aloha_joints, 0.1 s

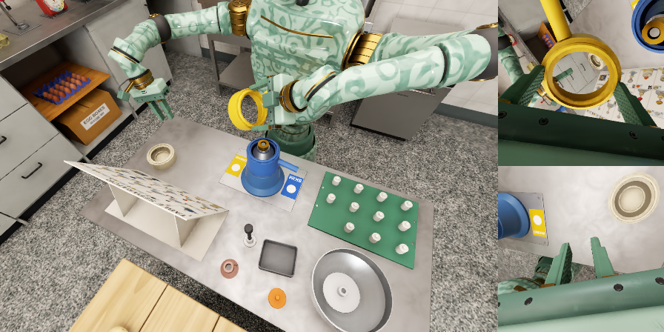R joints 95 52 -73 93 137 -111 53, 528 -234 219, -1 29 -96, 42 -87 -27, 28. L joints 147 46 -129 116 -29 45 -21, 434 80 336, -1 -79 -61, 62 48 -63, 99. Torso joints 259. Base. Camera 827 360 758, -44 -36 -82, -58 81 -4
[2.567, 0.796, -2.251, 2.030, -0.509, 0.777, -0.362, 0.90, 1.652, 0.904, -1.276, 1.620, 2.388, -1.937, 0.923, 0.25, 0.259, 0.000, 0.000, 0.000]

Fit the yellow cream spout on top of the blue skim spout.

[2.602, 0.745, -2.256, 2.016, -0.632, 0.836, -0.013, 0.81, 1.665, 0.854, -1.343, 1.547, 2.297, -1.985, 0.989, 0.25, 0.259, 0.000, 0.000, 0.000]
